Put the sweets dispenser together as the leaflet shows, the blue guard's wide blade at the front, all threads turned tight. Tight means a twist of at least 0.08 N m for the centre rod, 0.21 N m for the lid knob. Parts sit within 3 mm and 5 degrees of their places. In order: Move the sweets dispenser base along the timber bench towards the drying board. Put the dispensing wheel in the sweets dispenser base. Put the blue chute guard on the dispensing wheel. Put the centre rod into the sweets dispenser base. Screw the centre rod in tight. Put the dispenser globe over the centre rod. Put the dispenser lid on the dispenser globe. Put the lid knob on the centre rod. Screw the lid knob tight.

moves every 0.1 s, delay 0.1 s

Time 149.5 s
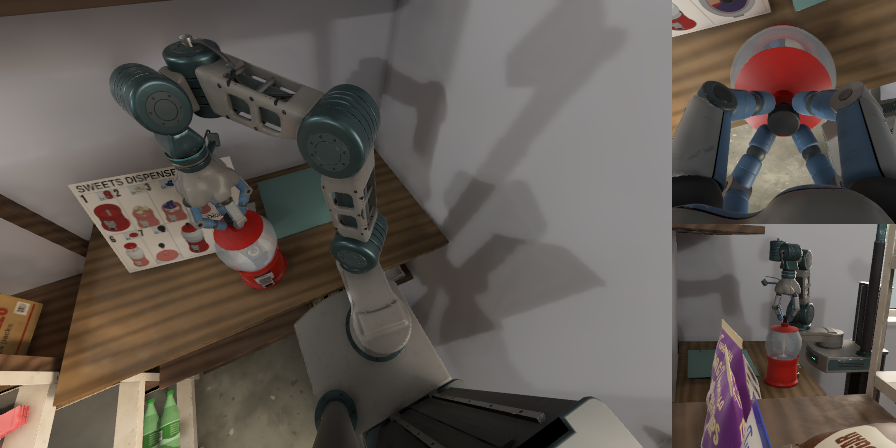C557 R440605322500600500574500433029t500476657i524500657m500524657r475500657e501549316

Rt500502499i497500498m500497498r503500498
Rt500507496i488500494m500488494r512500494
Rt500512494i480500490m500480490r520500490
Rt500514493i479500489m500479489r521500489
hold
R500499500500511500500t500513494
R500499500500533500500
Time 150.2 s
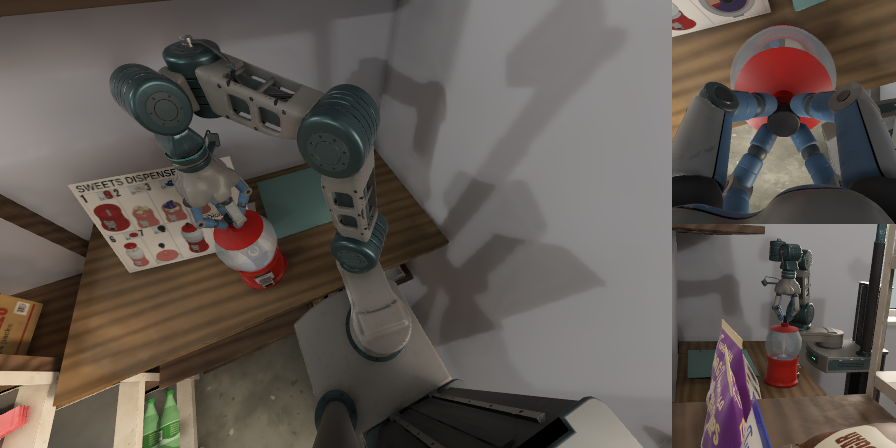C557 R440605322500600500573500432025t500478656i522500657m500522657r477500656e501549316

R500499500500550500500
R500499500500556500500e512501502
R500499500501557500500
R500499500500556501500
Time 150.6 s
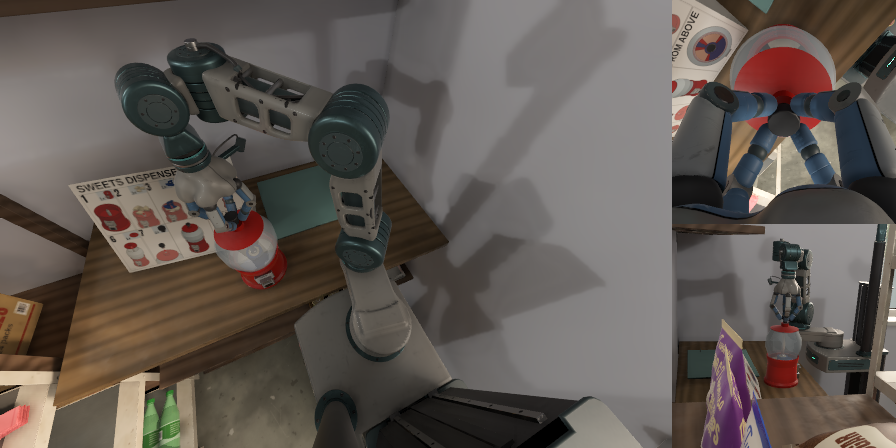C557 R440605322501600500510500400025t500478656i522500657m500522657r477500656e505549316

R500499500500556501500
R500499500500556500500
R500500500500557500500e506501499
R500499500501557500500
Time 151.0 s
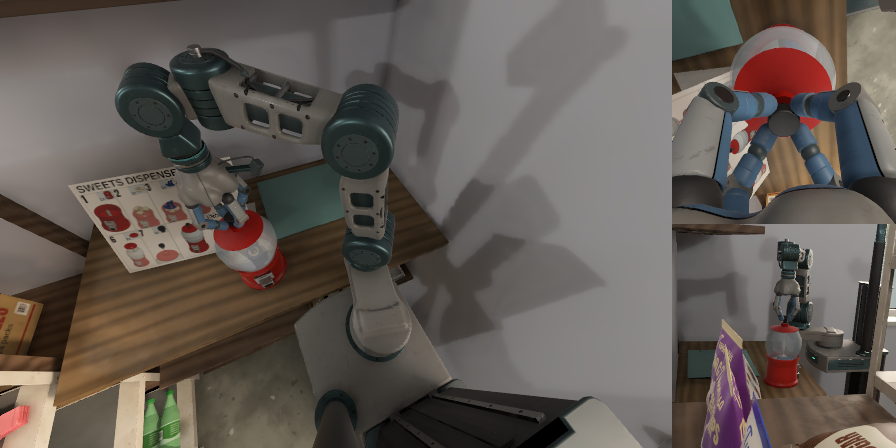C557 R440606322500600499433500426025t500478656i522500657m500522656r477500656e509548315

R500499500500556500500
R500499500500556500500
R500499500500556500500
R500499500500556500500
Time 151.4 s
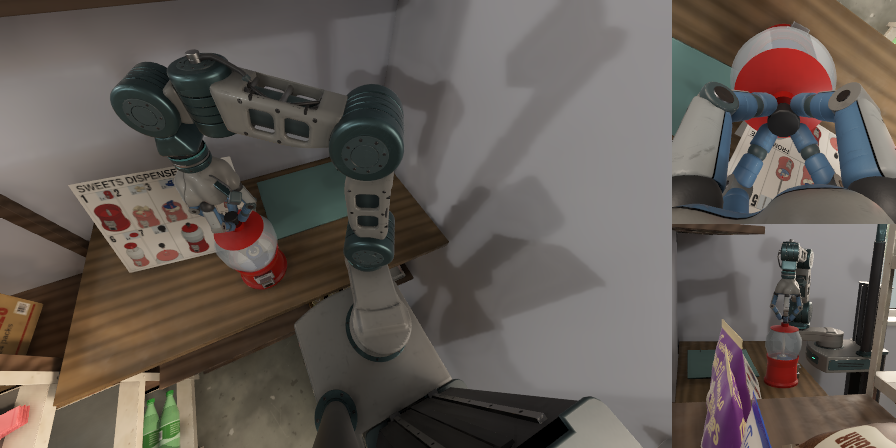C557 R440605322500600500400500501025t500478656i522500657m500522656r477500656e511548314

R500499500500557500500
R500499500500557500500
R501500500500556500500
R501500500500556500500
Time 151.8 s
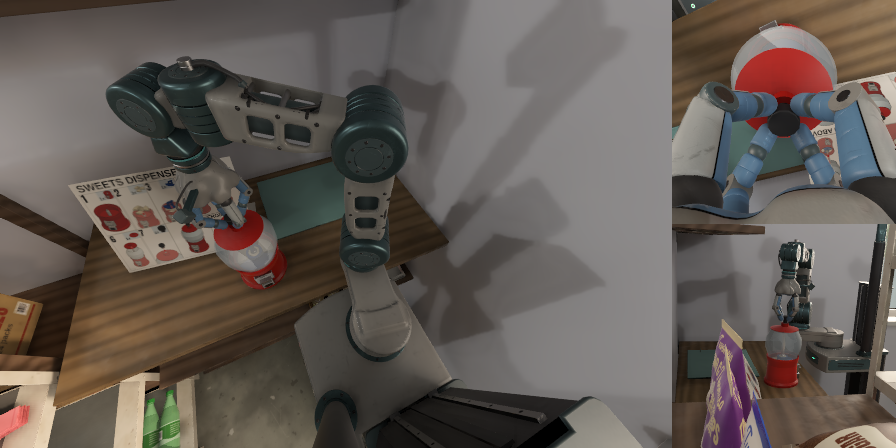C557 R440605322500600500435500576025t500478656i522500657m500522656r477500656e511548313

R500500500500556501500
R500500500500556501500e502499496
R501500500499557500500
R501500500499557500500
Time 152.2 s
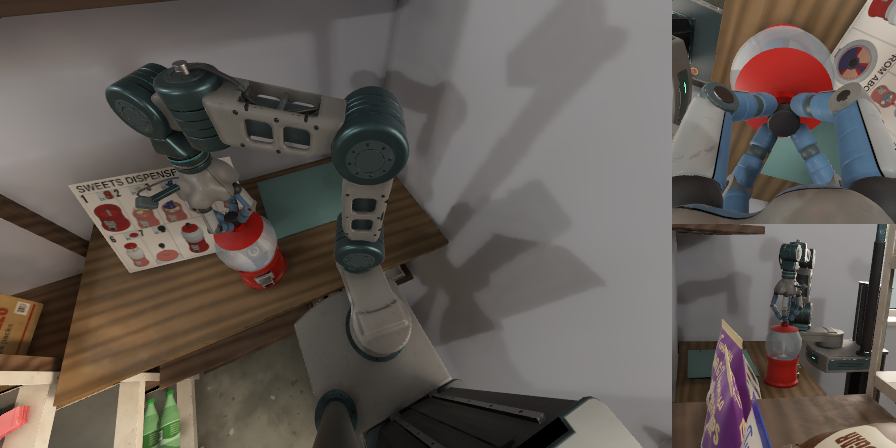C557 R440606322499600501512499599025t500478656i522500657m500522656r477500656e511548311

R500500500500557500500
R501500500500556500500e500501498
R500500500500556500500
R501500500500557500500
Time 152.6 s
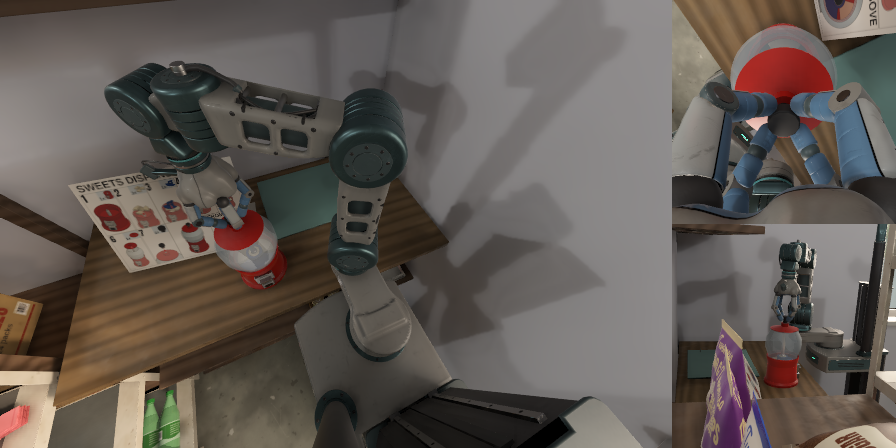C557 R440605322500600500582500557025t500478656i522500656m500522656r477500656e510547310

R500500499500552500500e501500496
R500500500500541501500
R501500500500532501500
R500500500500529500500e495502483
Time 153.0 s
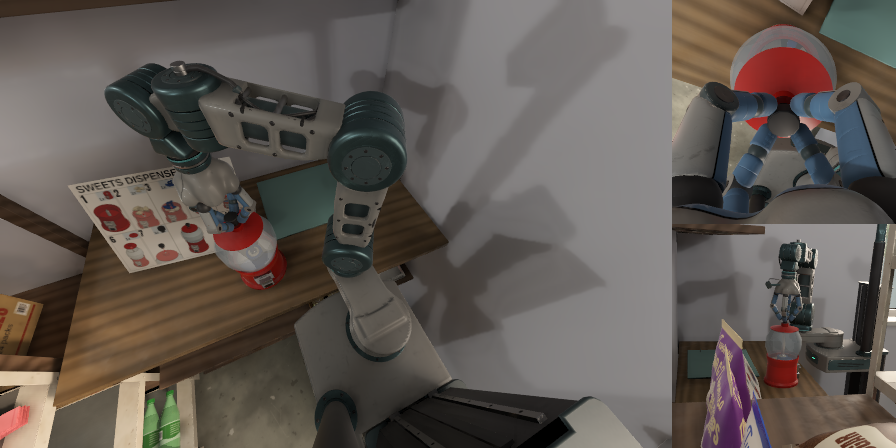C557 R440606322500600500600500491025t500478656i522500656m500522656r477500656e510548308

R500500500500522500500e493502477
R500500498500511500500
hold
hold
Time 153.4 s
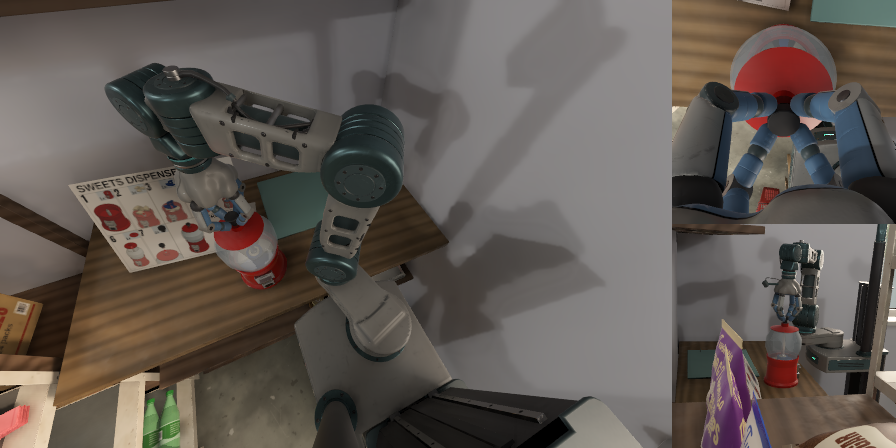C557 R440606322500600500594500466025t500478656i522500656m500522656r477500656e508548302

hold
R500500500t500506497i489500495m500489495r510500495
Rt500499500i499500500m500500501r499500500e498501495
Rt500498500i502500500m500502500r498500500
